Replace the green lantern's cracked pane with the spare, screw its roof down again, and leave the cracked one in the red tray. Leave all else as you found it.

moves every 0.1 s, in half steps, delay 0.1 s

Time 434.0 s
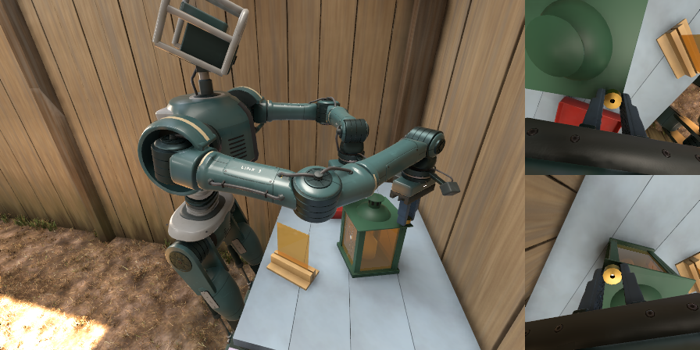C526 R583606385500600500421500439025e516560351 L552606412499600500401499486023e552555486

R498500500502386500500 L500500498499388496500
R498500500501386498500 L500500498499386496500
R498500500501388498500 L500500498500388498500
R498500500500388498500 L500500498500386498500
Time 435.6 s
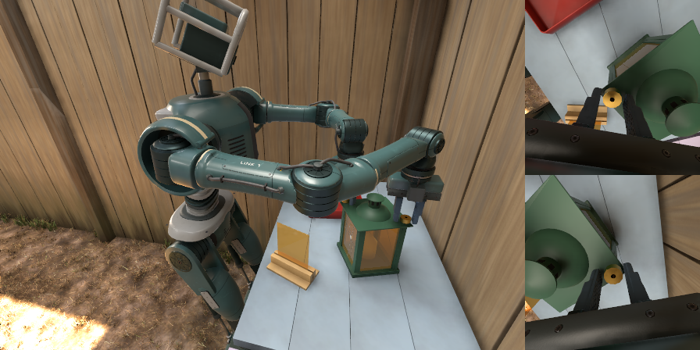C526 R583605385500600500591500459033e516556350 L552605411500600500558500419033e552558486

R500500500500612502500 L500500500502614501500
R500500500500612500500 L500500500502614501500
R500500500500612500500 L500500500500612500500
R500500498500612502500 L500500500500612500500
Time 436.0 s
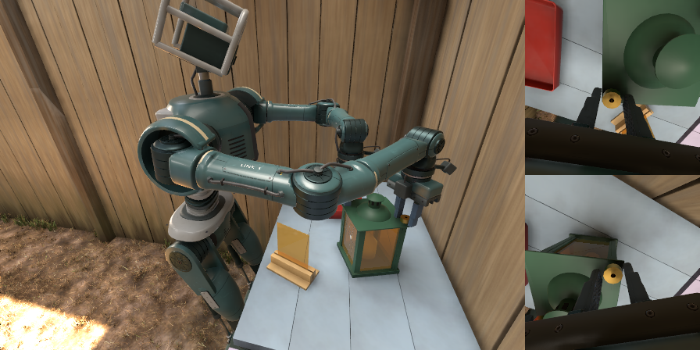C526 R583605385500600500531500405033e516558350 L552605411500600500479500402033e552557486

R500500500500614502500 L500500500500614502500
R500500500500614500500 L500500500502614501500
R500500500500612500500 L502500500500612500500
R500500500500614502500 L500500500500612500500
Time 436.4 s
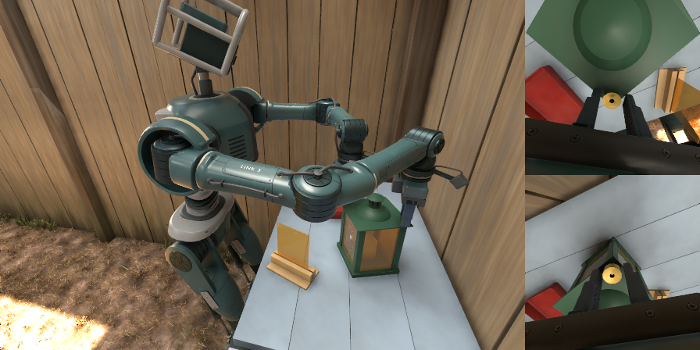C526 R583605385500600500450500413033e516559350 L552605412500600500413500450033e552556486

R500500500500612502500 L500500500500612502500
R500500500500612502500 L500500500500612502500
R500500500500612502500 L500500500500612500500
R500500500500612502500 L500500500502614500500
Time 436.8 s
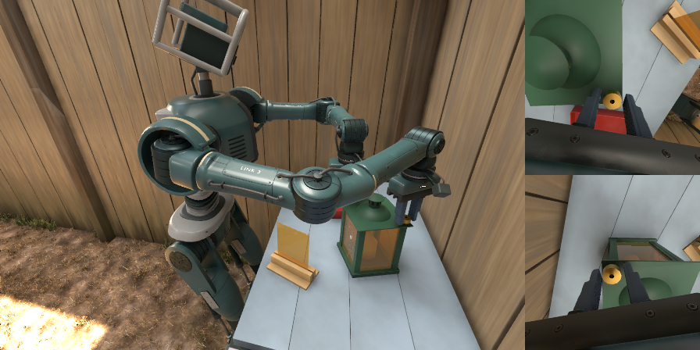C526 R583605385500600500405500469033e516561350 L552606411500600500402500520033e552555486

R500500500500612500500e501516506 L500500500502614500500
R500500500500614500500 L500500500500612502500
R500500500500598502467 L500500502500598502467
R500500500500520502500 L500500500500520500500
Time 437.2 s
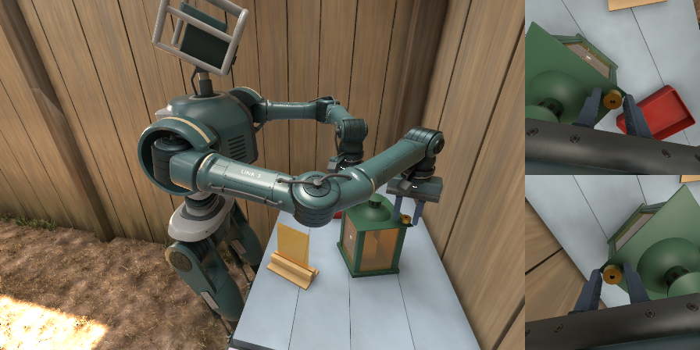C526 R583605385501600500418500557033e516563351 L552605412500600500457500590033e552554486

R500500500500438500500 L500500500500436500500
R500500500500394498500 L500500498500394500500
R500500500500386498500 L500500498500388498500
R500500500500386498500 L500500498500388498500
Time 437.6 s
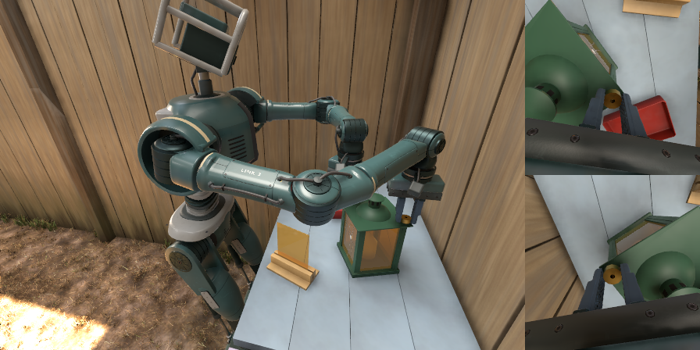C526 R583605385500600500402500517025e516562351 L552605412500600500423500564023e552554486

R499500502500386498500 L500500498498386499500
R499500502500388498500 L500500498498386499500
R499500502500388498500 L500500498498388499500
R498500500500386498500 L500500498499388496500
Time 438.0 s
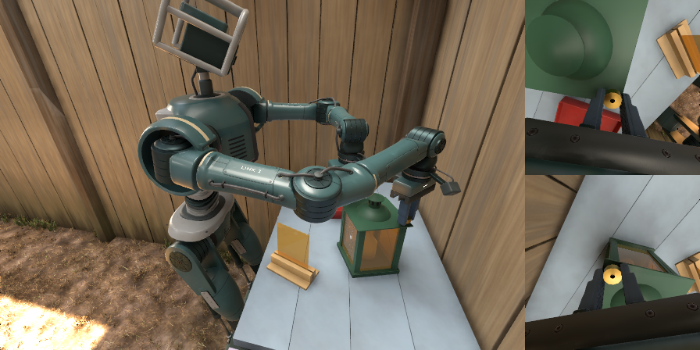C526 R583605385500600500421500439025e516560351 L552605412499600500401499486023e552555486

R498502500500386498500 L500500498499386496500
R498502500502386500500 L500500498499388496500
R498502500502386500500 L500500498500388498500
R498502500500388500500 L500500498500388498500
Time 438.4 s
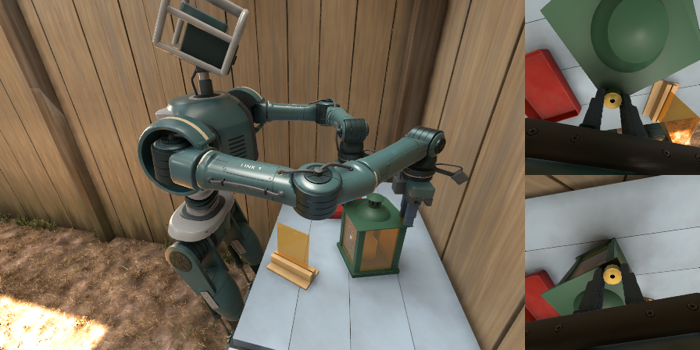C526 R583605385500600500482500402025e516559350 L552605412500600500435500424023e552556486

R498502500500388500500 L500500498500386498500e500498500
R498502500500386500500 L500500498500386498500
R498502500502386500500 L500500498499388496500
R498502500502388500500 L500500498499388496500
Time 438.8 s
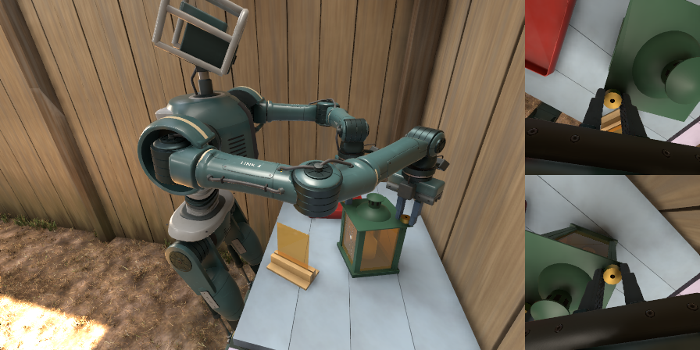C526 R583605385500600500561500421024e516557350 L552605412499600500513500401023e552557486

R498502500500388498500 L500500498500388498500
R498502499500386498500 L500500498498386499500
R498502499500402500510 L500500498498402499510
R498502500500480500508 L500500498500480498500
